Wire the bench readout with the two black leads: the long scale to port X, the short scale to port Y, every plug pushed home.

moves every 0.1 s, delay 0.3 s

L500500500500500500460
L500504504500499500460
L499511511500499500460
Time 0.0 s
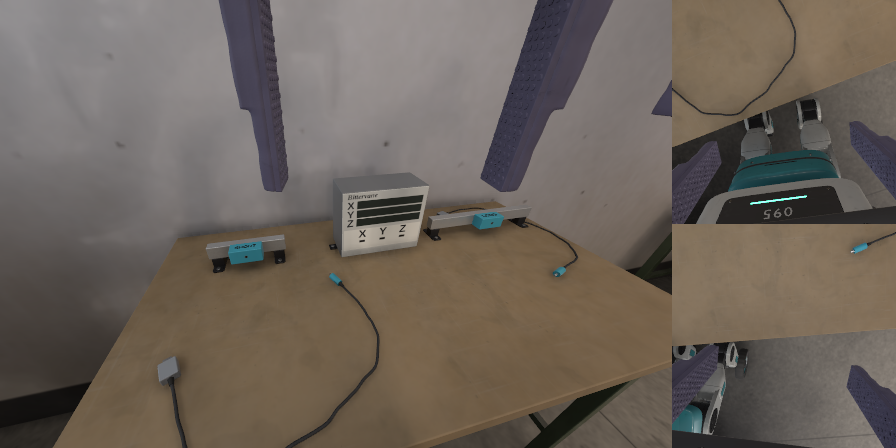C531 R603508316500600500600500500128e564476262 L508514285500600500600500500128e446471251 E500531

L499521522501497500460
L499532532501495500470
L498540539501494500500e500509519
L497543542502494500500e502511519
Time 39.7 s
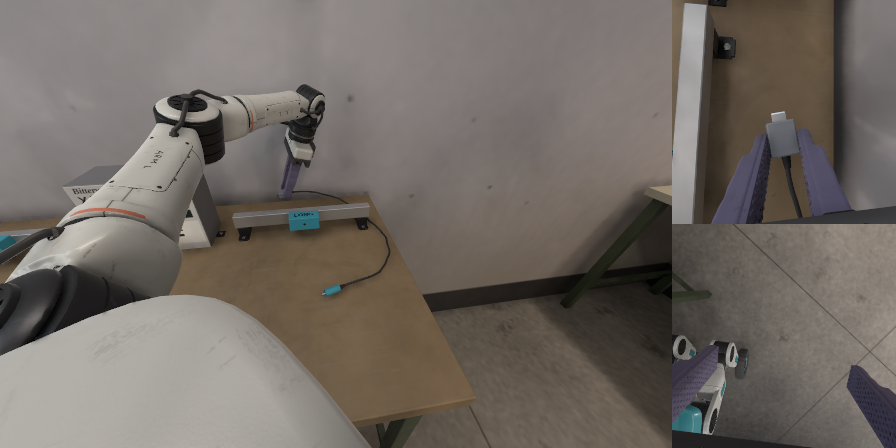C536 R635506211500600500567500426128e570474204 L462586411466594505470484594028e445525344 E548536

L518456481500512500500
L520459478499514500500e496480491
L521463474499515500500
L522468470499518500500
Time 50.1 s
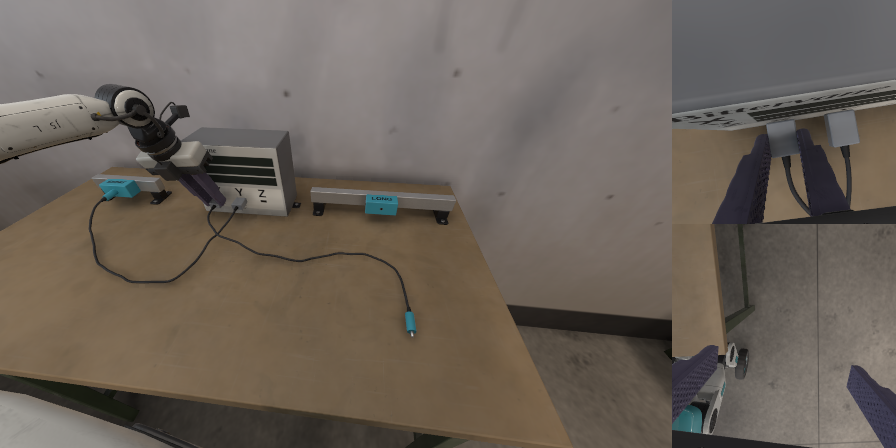C541 R622504289500600500597500474128e571472247 L415592374513595530599489491027e378526284 E515541

hold
hold
hold
L500500500500500500500
hold
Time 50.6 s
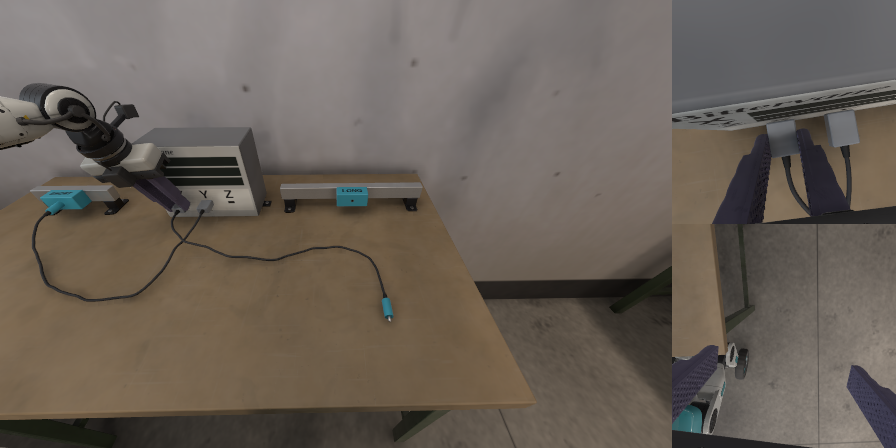C542 R617504299500600500599500483128e569472253 L403592366511595531599489499027e374526273 E510542

hold
hold
hold
L500500500500500500519
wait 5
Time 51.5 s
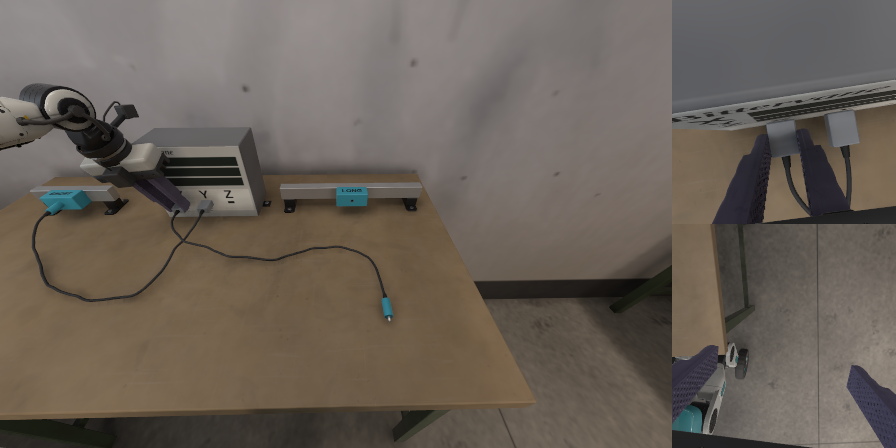C542 R617504299500600500599500483128e569472253 L403592366511595531599489500027e374526274 E510542

L500496497500499500500
L501489493499497500500
L502482487498490500500
L505476480497480500500
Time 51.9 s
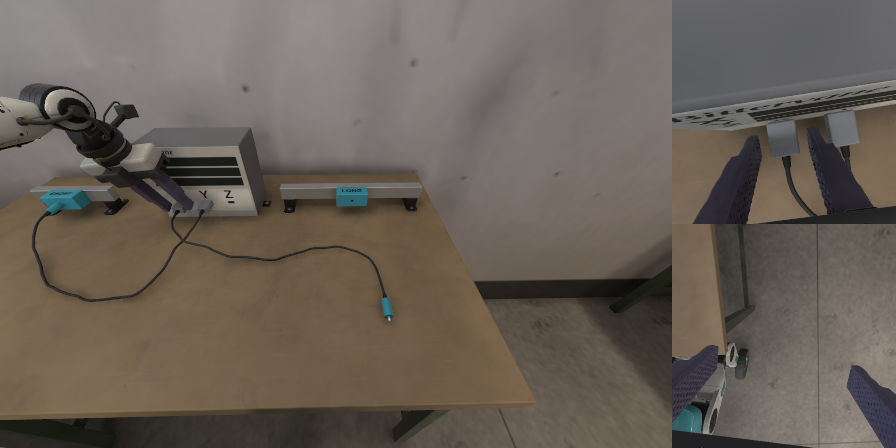C542 R617504299500600500599500483128e569472253 L403592366511595531599489500046e374526274 E510542

L509474476497472500500
L514478476496468500500
L518483477496467500524
L522486477496467500500e510483510
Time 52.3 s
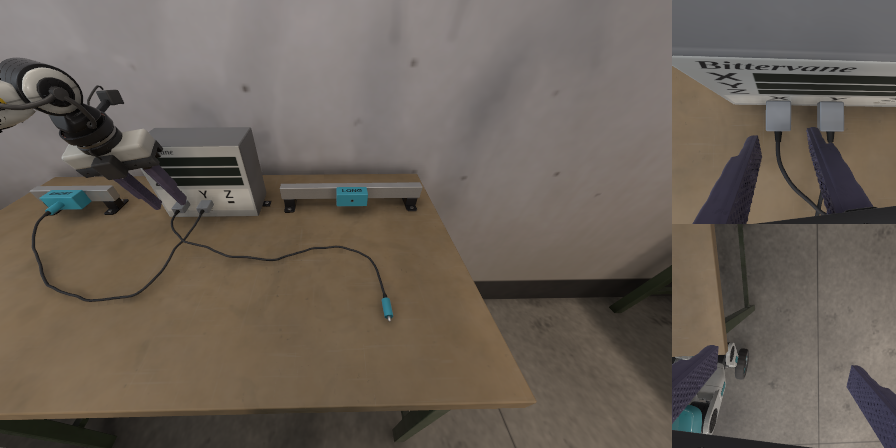C542 R617504299500600500599500483128e569472253 L405583359504595529597489522046e373525271 E510542

L525488477497466500500e513480512
L528490478498466500500
L530492478498467499500
L533493478498467499500
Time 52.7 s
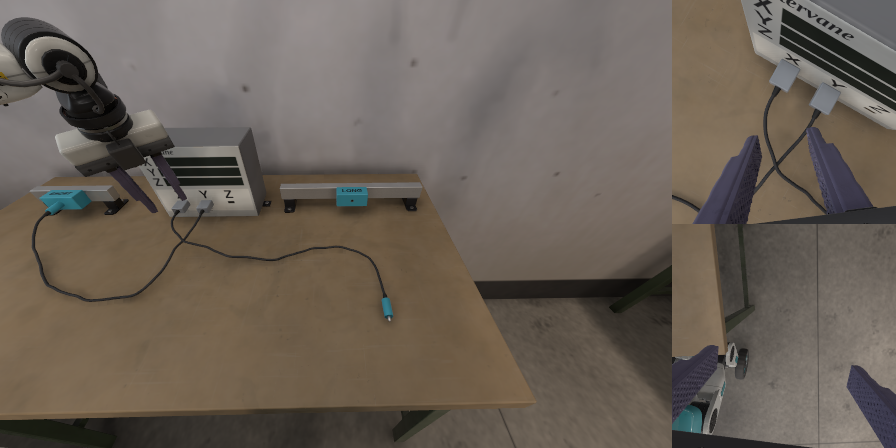C542 R617504299500600500599500483128e569472253 L414575349490597523574491567050e375520272 E510542

L535495479498467499500
L537496480498468499500e527480519
L539497480498468499500e529480518
L542498480498468499500e531483518
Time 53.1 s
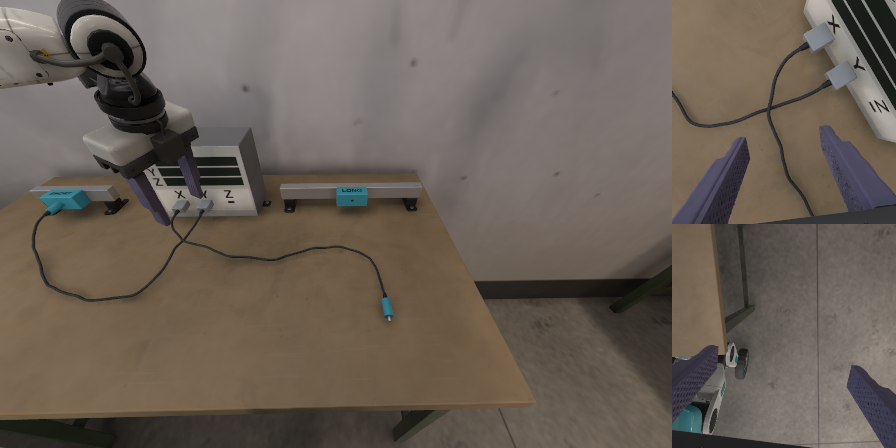C542 R617503299500600500599500483128e569472253 L428571339480597513531493595070e383512280 E510542

L544500481498469500500
L545501482499469500500
L546502482499470500500
L548503482499470499500e536491513
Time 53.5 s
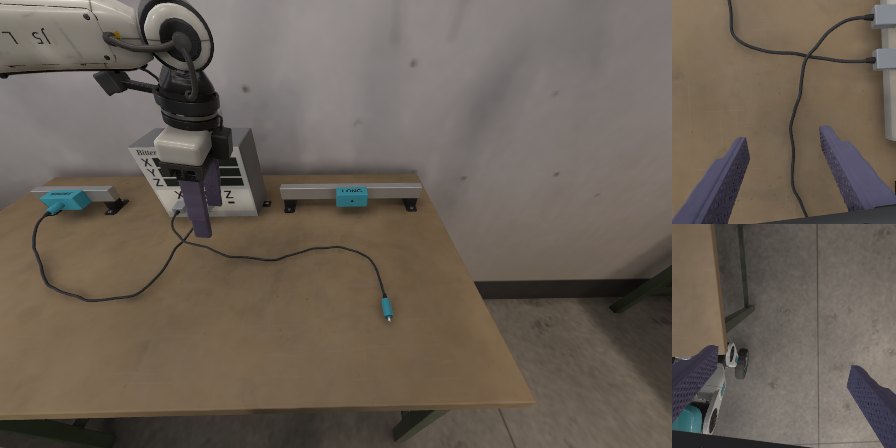C542 R617504299500600500599500483128e569472253 L446570330477597500482496598070e396504288 E510542

L549504483499471500500e537491511
L550505483498472500500e537495510
L552507484498472499500e536498509
L552508485498472499500
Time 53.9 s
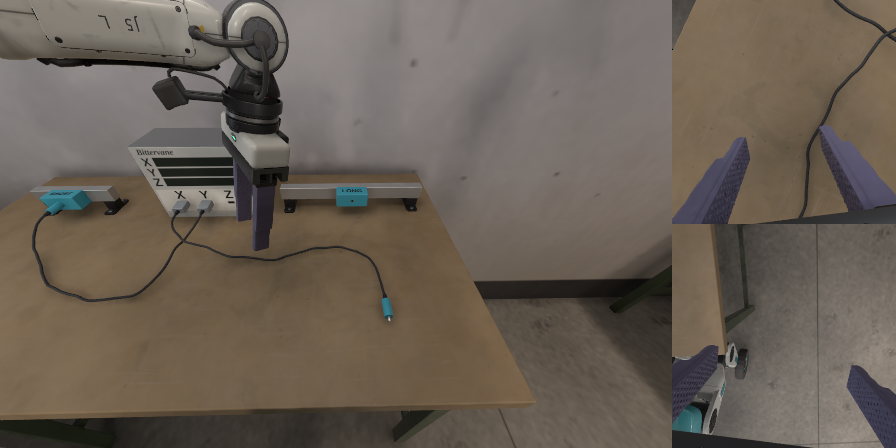C542 R617504299500600500599500483128e569472253 L467571322479597488439497580070e412499295 E510542

L553509486498473500500
L554512487498474500500
L554515488498475499500
L552517490498477499500
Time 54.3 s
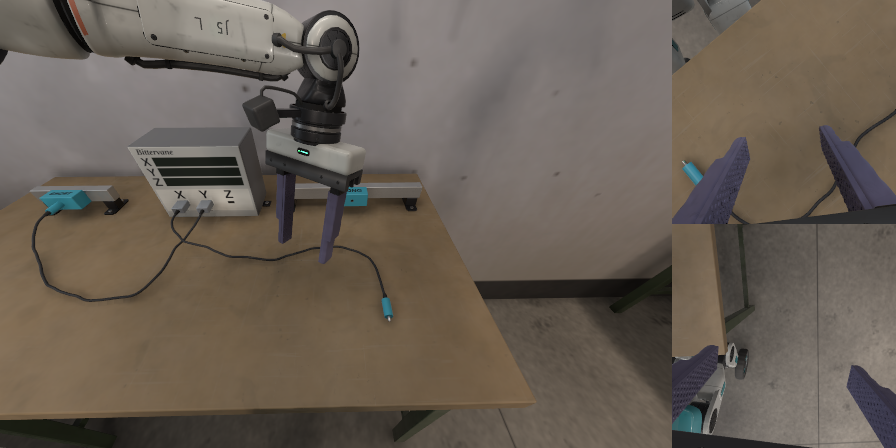C542 R617503299500600500598500483128e569472253 L490574315486596477412498547070e429497299 E510542

L547519493498480499500e532511503
L537521496498485498500e525511502
L525520498499490498500
L512515501500495499500
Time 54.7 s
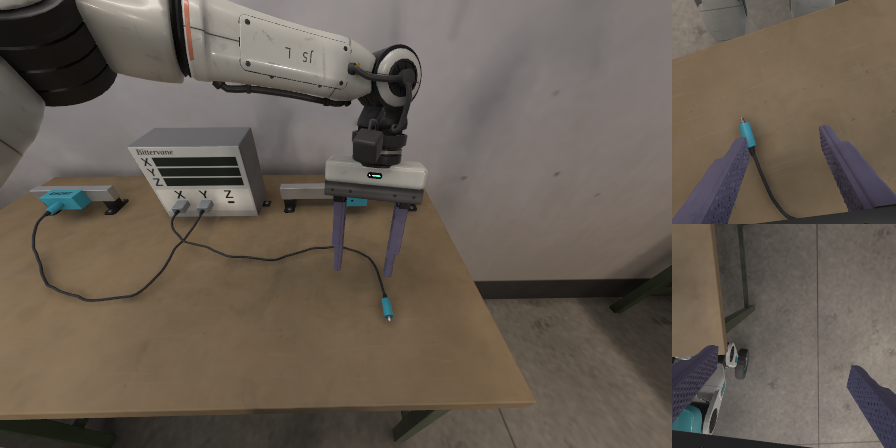C542 R617503299500600500599500483128e569472253 L511580310494596471401499516070e446501302 E510542

L504510502500498499500
hold
hold
hold
